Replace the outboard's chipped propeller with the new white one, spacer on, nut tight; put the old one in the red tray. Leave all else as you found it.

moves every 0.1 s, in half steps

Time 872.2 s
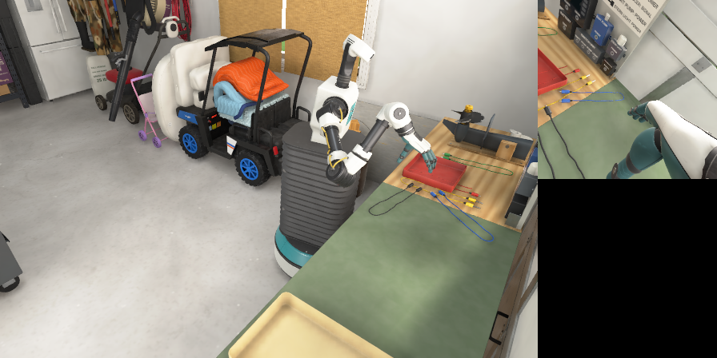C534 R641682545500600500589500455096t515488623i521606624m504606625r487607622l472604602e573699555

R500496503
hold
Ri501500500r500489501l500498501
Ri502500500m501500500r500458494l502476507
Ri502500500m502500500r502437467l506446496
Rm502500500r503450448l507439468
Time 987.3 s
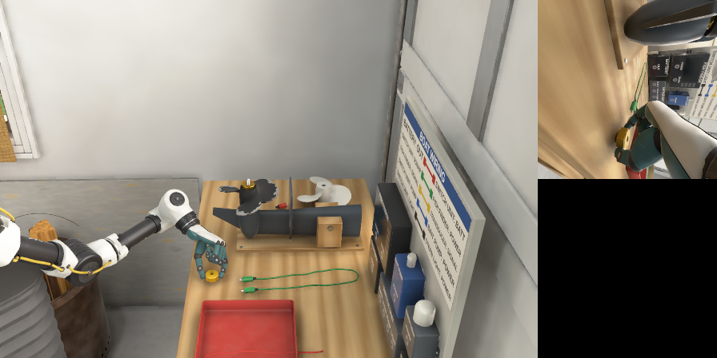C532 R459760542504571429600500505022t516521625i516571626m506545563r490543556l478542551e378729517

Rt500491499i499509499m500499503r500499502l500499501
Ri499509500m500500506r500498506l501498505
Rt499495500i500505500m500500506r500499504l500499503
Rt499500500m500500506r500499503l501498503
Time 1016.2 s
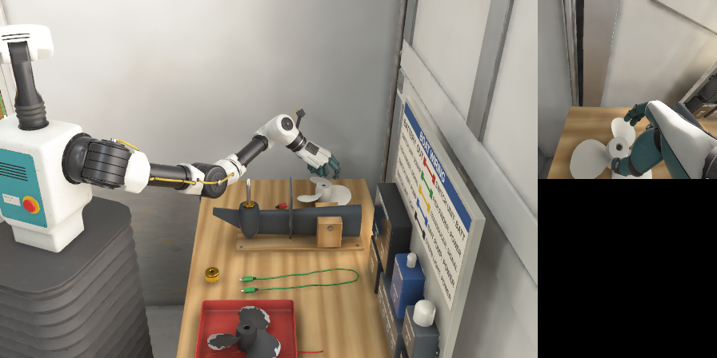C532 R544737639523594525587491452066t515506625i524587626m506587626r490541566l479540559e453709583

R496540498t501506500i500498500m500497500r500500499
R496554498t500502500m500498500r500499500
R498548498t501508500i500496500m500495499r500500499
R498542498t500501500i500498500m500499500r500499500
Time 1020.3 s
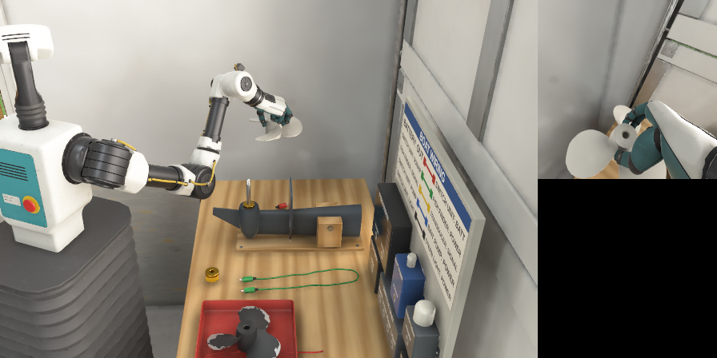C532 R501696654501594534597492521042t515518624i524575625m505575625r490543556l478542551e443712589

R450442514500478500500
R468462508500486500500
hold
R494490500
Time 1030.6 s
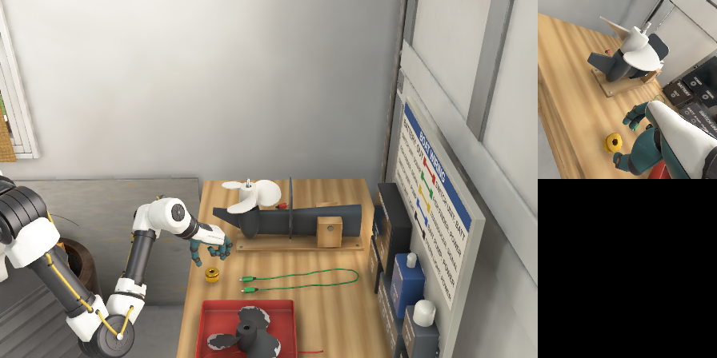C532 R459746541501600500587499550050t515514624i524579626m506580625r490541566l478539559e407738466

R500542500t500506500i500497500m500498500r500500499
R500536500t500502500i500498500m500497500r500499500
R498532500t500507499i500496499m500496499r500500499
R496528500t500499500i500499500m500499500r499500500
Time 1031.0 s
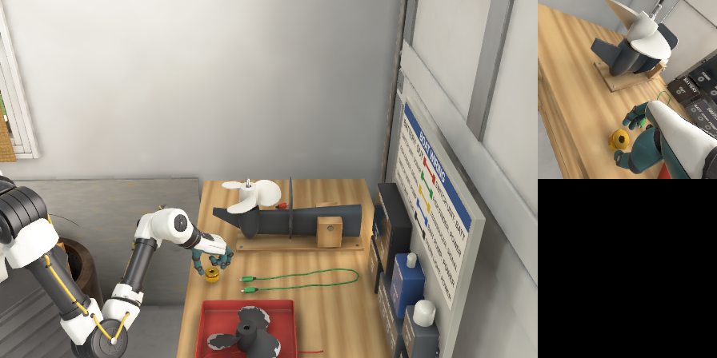C532 R459754541500600500587500550043t515518624i524576625m506577625r490540566l478539559e403740464

R496518500i500501500
Rr500500501
Ri500501500
Rt500505500i500495500m500496500
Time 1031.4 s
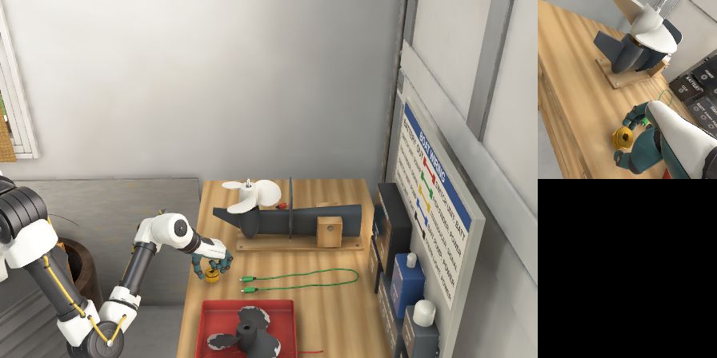C532 R459757540500600500587500550045t515517624i524577625m506577625r490540566l478539559e402741464

Ri500495500
Ri500495500m500495500
Rt500504500i500495500m500496500
Ri500495500m500496500
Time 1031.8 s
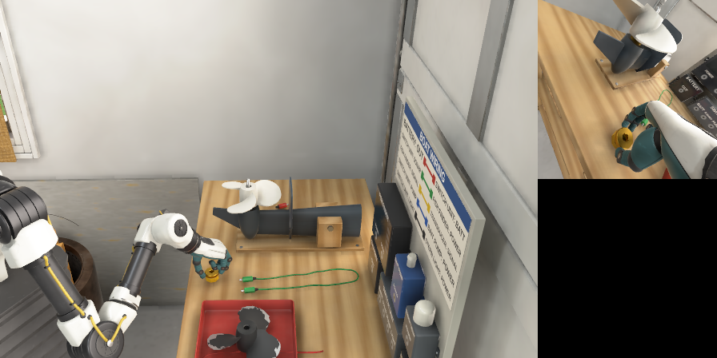C532 R459757540500600500587500550034t515522624i524571625m506572625r490540566l478539559e402741464

Rt499500500i500499500m501500500
Rt501517496i499493498m500493498r500500498l501501499
Rt503534488i498485495m499485494r500500497l501500497
Rt505539484i498481494m499482492l501500497
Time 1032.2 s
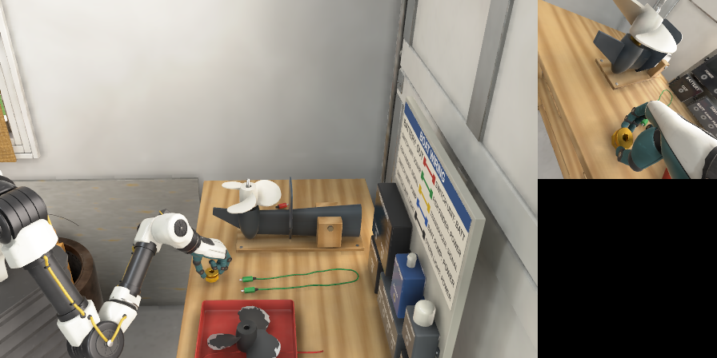C532 R459757540500600500587500550030t515525624i524569625m506570625r490540565l479539558e402741464

Rt504535486i498482494m499483493r500500497l501500497
Rt504534487i497481494m500482493r500500497
Rt504531489i497483495m500484494r500500497l500500498
Rt504527491i498485496m500486495r500500497l500500498
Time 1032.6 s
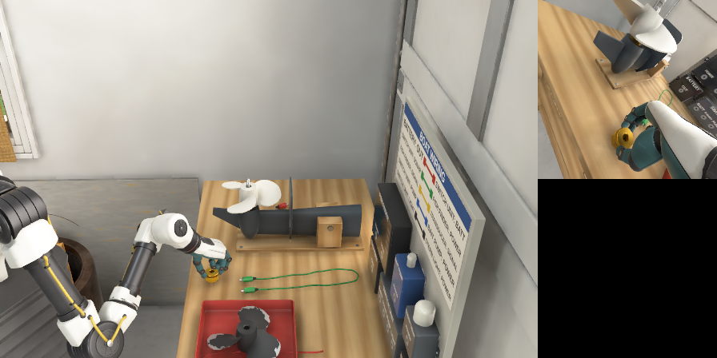C532 R459757540500600500587500550029t515525624i524569625m506570625r490540562l479539555e402741464

Rt503524493i498487497m499488497l500500498
Rt503521494i498489497m499490497r500501497l500501498
Rt502518495i498490498l500501498
R498484502t502516496i499491498m500492497
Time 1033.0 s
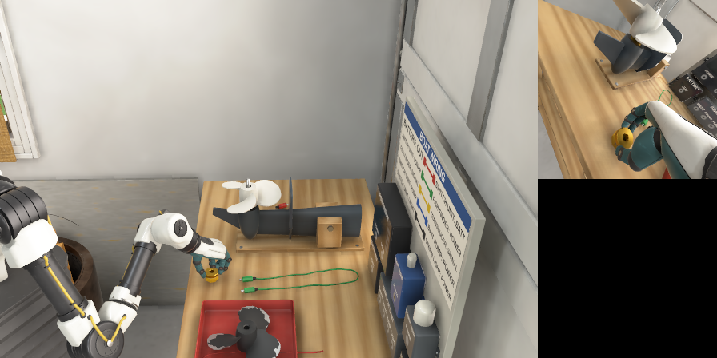C532 R459757540500600500587500550030t516524624i523570625m506570625r490541558l479540552e402741464

R500460502t501516496r499501498l500501499
R502432506502500496500t501518495i499490497m500491497
R504410512506498490500t501520494i499489497m500490497r500501499l500501499
R504398520508496486500t502522494i498488497r500502499
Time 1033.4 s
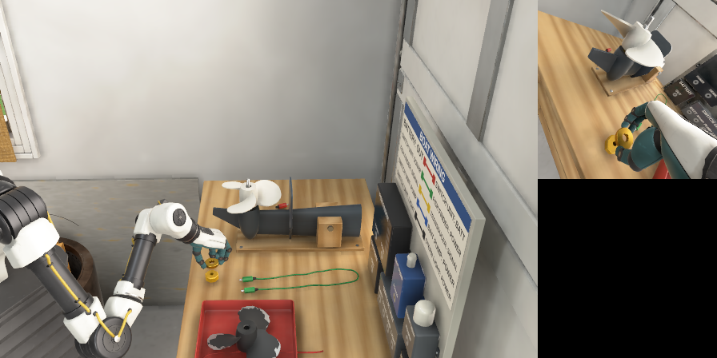C532 R460746541502600502587497550030t515524624i524569625m506570625r490542556l478541551e407738465

R508388524510494482500t502524493m500489496
R510386528510494482500i498488497m500488496
R514386532512496482500
R518390540510496484500
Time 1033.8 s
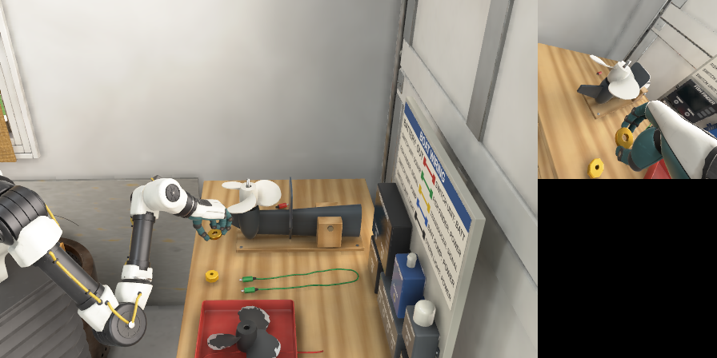C532 R463725547514599509584484552030t515524624i524569625m506570625r490543556l478542551e414735475

R524398550508494488500
R532408566502494494500
R540422578498494502500
R546440590492494508500t502522493m500489496
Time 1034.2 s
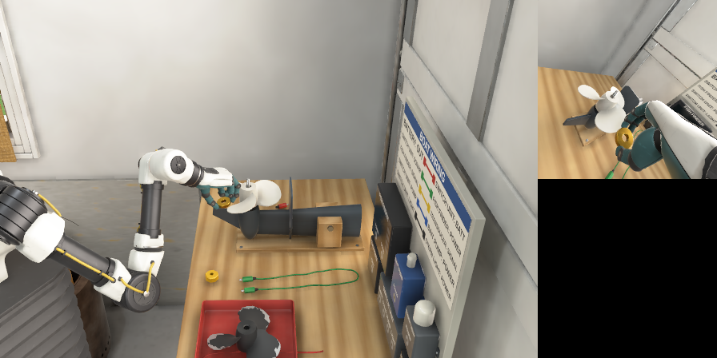C532 R469708558517598512581479555030t515524624i524569625m506569625r490543556l478542551e418731500

R552456596488494514500
R554468602486494518500
R554476600486494520500
R544492584488496516500
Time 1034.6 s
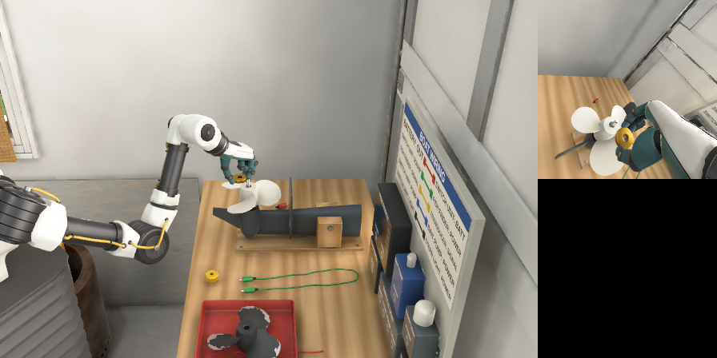C532 R480701577505600504580494560030t515524624i524569625m506570625r490543556l478542551e421714526

R530514554492498510500
R514524526496500506500t502523493
R504516508
hold
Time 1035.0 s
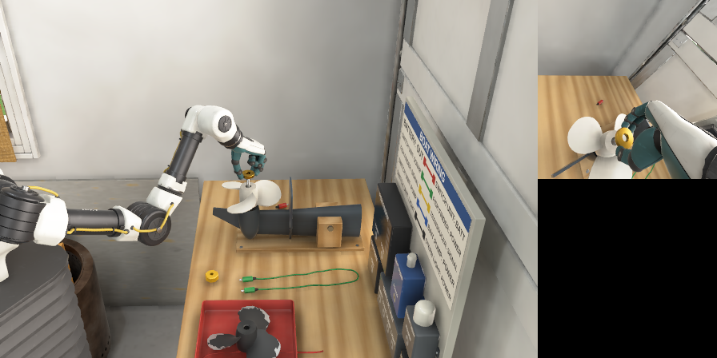C532 R484705585499600499580501561030t515524624i524569625m506570625r490543556l478542551e421708531

R498498500502500498500
hold
hold
hold
R496496498
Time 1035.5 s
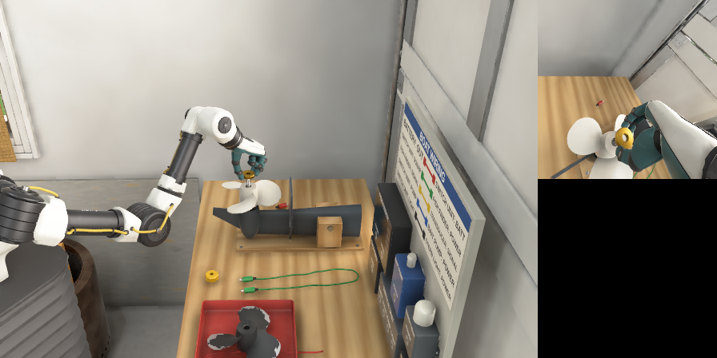C532 R484705585500600500580500561030t515524624i524569625m506570625r490543556l478542551e421709531

R496498498
R494500498
R494504498
R496506498
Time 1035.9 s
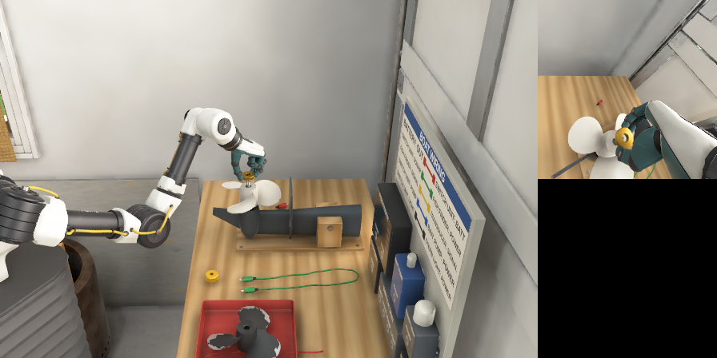C532 R484706585500600500580500560030t515524624i524569625m506570625r490543556l478542551e420710530

R496506498
R498506498
R498506500
R498508500
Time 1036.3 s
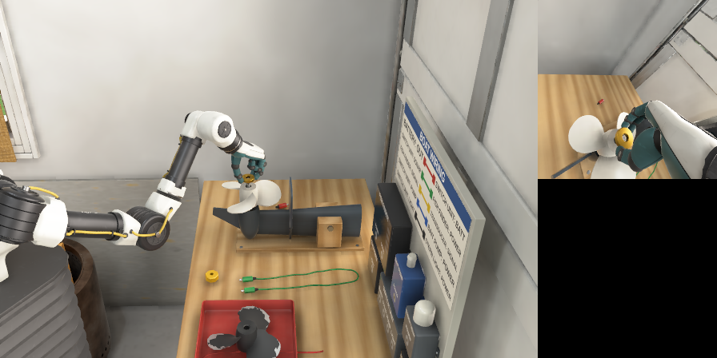C532 R484708585500600500580500561030t515524624i524569625m506570625r490543556l478542551e420711530

R496508500
R496508498
R496506498
R498506498
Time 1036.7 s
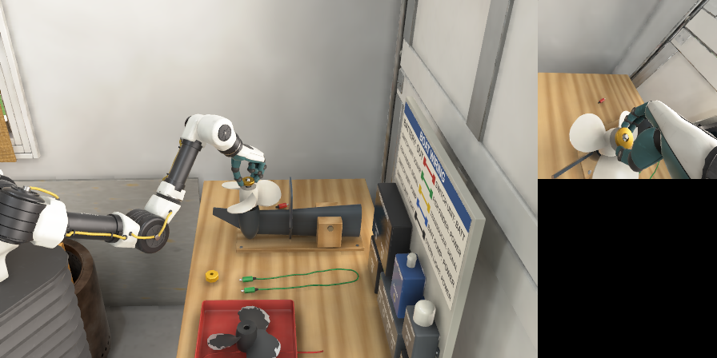C532 R484710584500600500580500561030t515524624i524569625m506570625r490543556l478542551e420712529

R498506500
R498506500
R496506500
R496506500
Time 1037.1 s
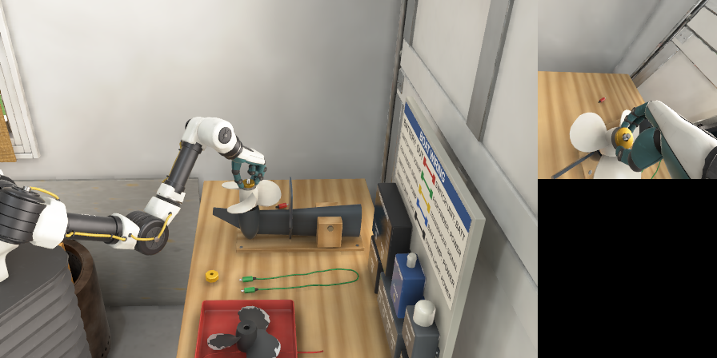C532 R484712585500600500580500561030t515524624i524569625m506570625r490543556l478542551e419713528

R496506500
hold
hold
hold
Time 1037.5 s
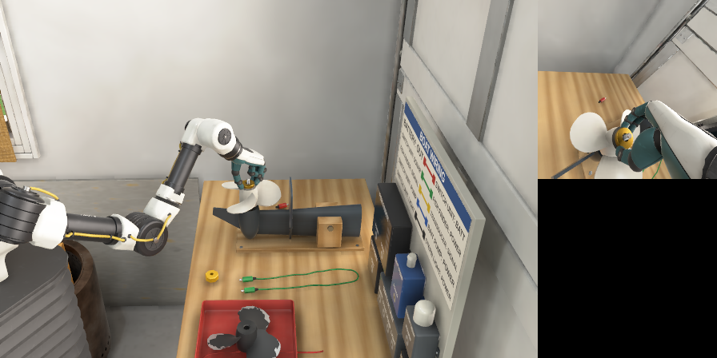C532 R484713585500600500580500560030t515524624i524569625m506569625r490543556l478542551e419714528

Rt501512498i499494499m500494499
Rt500501500i500501500m500500501
Rt500498500i500502500m500502500
Rt500497500i500504500m500504500
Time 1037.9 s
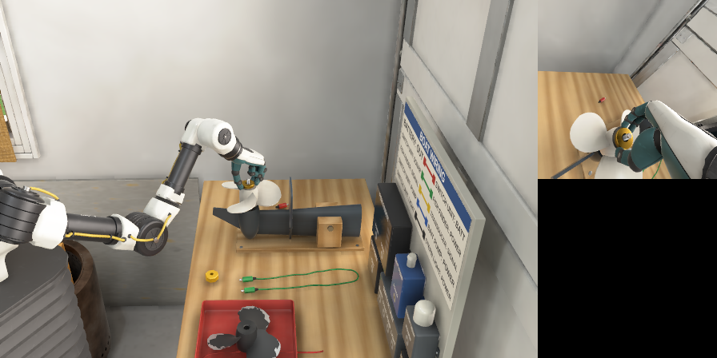C532 R484713585500600500580500560034t515522624i524571625m506570624r490543556l478542551e419714528

Rt500493500i500507500m500508500r500499502l500499501
R496494498t500493500m500510501r500496503l501498505
R496470498t500496500m500510501r500499505l500499504
R496444496m500503501r500499503l500499503
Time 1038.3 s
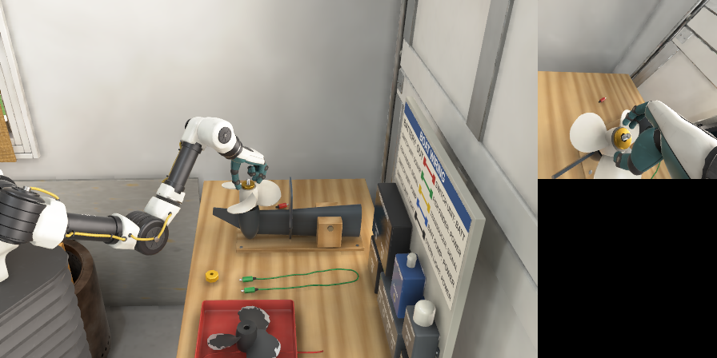C532 R484712584500600500580500561048t515515624i524577625m506580625r490540559l478540554e419713528

R486428482502502496500m500499500r500501505l500499504
R474436460506502492500i500501500l501499504
R458464430510504484500
R448496408514504480500t500499500i500501500r500500502l501500502
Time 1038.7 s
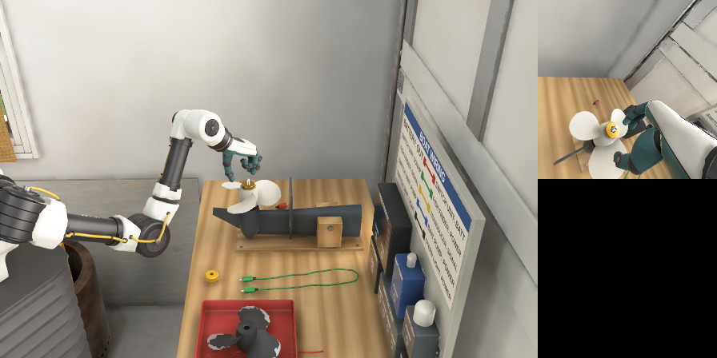C532 R479701576507600505581491559048t515515624i524578625m506579625r490541564l479539559e421714526

R440520398514506480500
R440528396514506482500i500501500
R444544406510506488500r500499501
R448560416504504494500
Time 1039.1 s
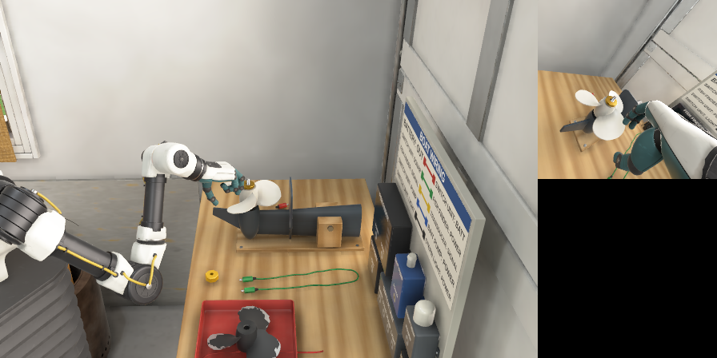C532 R469708557519597513581477554049t515515624i524579625m506579625r490541566l479539560e418730501

R456578430498504502500
R464590444496506508500
R474600458492506514500
R478606466490506518500
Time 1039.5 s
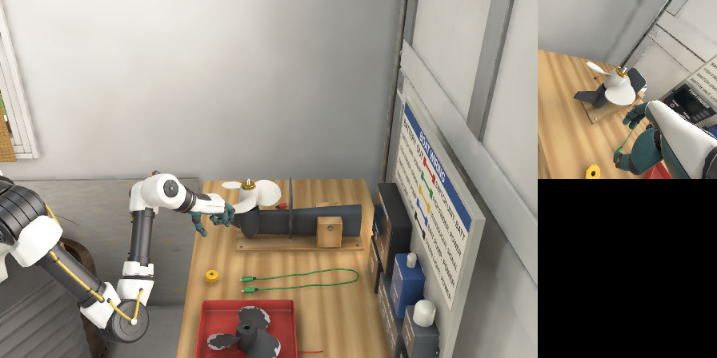C532 R462726546513599509584484552049t515515624i524579625m506579625r490540566l479539560e414735475

R484608472486504520500
R486604474486504518500
R488588480490504516500
R490566486492504512500
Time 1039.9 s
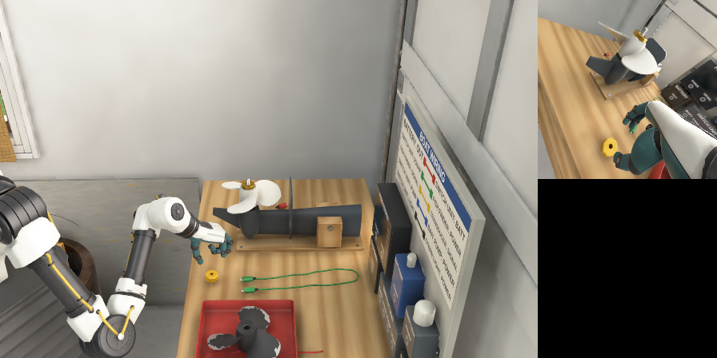C532 R459745541502600501587498550049t515515624i524579625m506579625r490540566l479539560e408737465

R494534492
hold
hold
hold
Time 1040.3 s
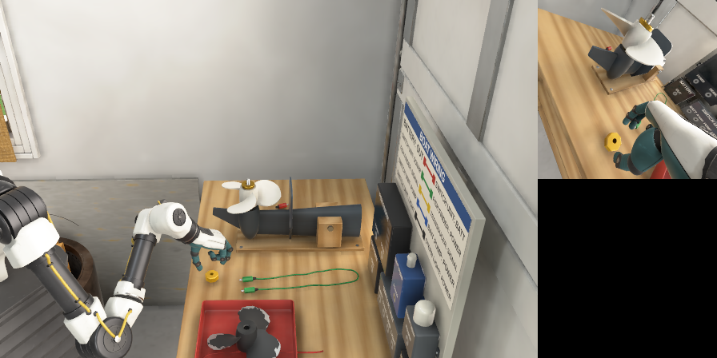C532 R459749540500600500587500550049t515515624i524579625m506579625r490540566l479539560e407738464

R498502502500514500500
R498510504500528500500
R498518504500536500500
R498522504500536500500t500502500i500499500
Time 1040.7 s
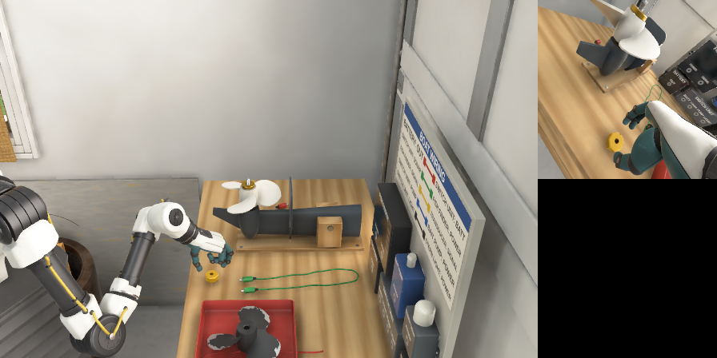C532 R459751540500600500593500537049t515515624i524579625m506579625r490540566l479539560e401743472

R498528502500530500500t500501500m500499500
R498532500500522500500m500500501
R498534500t500506500i500497500m500497500r500500499l500500499
R498532500t500501500i500499500m500499500r499500500l500501500
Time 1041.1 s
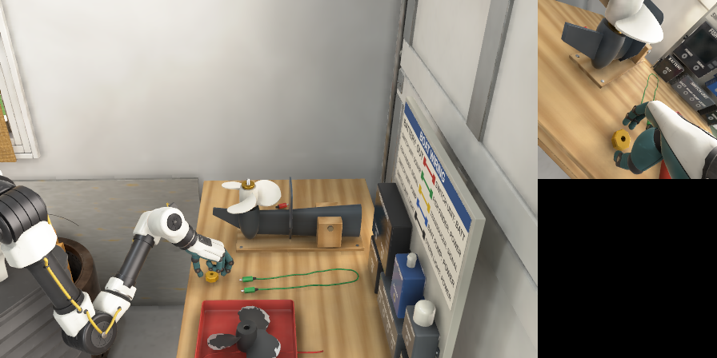C532 R459758541499600500598501522044t515518624i524577625m506577625r490540565l479539559e394746477

R498520500t500506499i500497500m500497499r500500499l500500499
Rt500498500i499500500m500500499r500500501l500500501
Ri500501500m500501500
Rt500503501i500495500m500495501
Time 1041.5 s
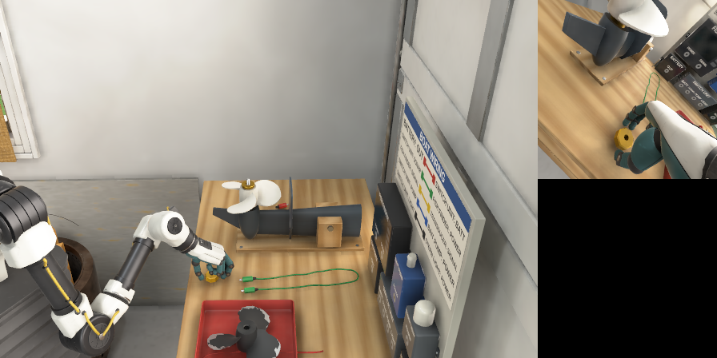C532 R459760540500600500598500522043t515518624i523576625m506577625r490540566l479539560e392746476

Rt500504500i500491500m500490501
Rt500505500i500495500m500493500
Rt500505500i500495500m500495500l500500499
Rt501518496i499493498m500493497r500500498l500500498
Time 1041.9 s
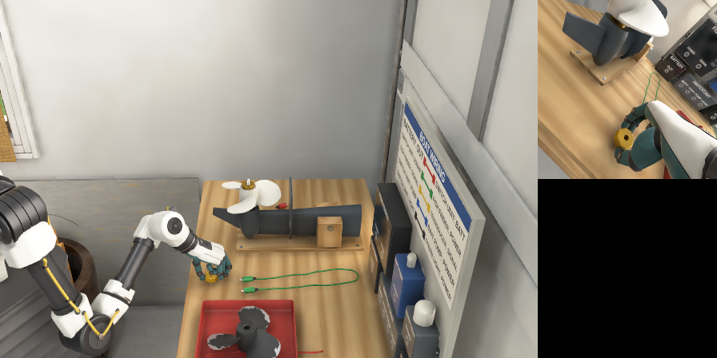C532 R459760540500600500598500522033t515521625i524569626m506570626r490540566l478539560e392746476

Rt503535488i498484495m499485493r500500497l501500497
Rt505543481i498480493m499480490r500500497
Rt504538484i498482494m499481492r500500497l501501497
Rt504537485i498481494r500500497
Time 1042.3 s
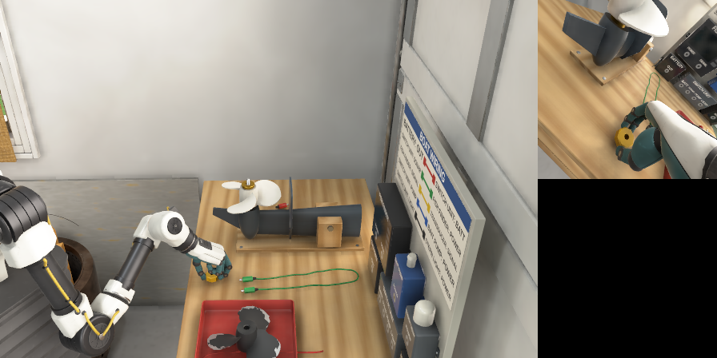C532 R459760540500600500598500522029t515525624i524569625m506569625r490540563l479539557e392746476

Rt503533487i497482494m500482493r500500497l501500498
Rt503530490i498484496m500484495r500500497l500500498
Rt502525492i498487497m500487496l500500498
Rt502522494i498489497m500489496r500501497l500500498
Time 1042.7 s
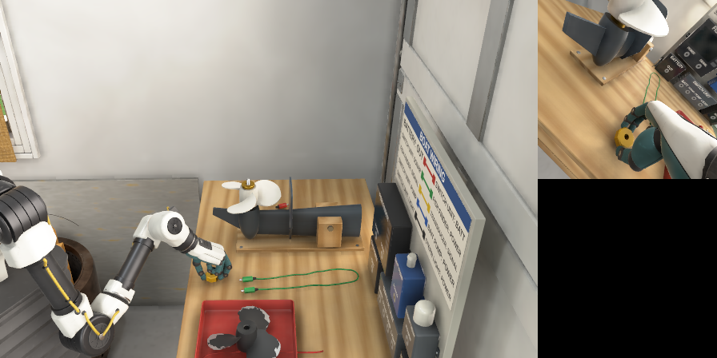C532 R459760540500600500598500522030t515524624i524569625m506569626r490540559l479540554e392746476

Rt502518495i498490497m500490496l500501498
R498484502t502514496i498492498m500492497
R498460502t502516496m500492497r500501498l500501499
R500432504502494496500t502522494i499489497m500489496l500501499
